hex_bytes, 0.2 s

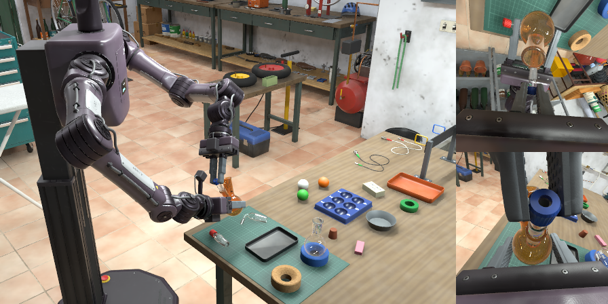R 12 727 1120, 63 40 67, 77 -38 -51, 63. L -33 629 1102, -6 74 -67, 86 -31 -41, 15. Camera 836, 0 44 90, 100 0 0

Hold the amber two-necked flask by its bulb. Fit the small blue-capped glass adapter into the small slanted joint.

80080080080080080085383C7FE820800800800FFF
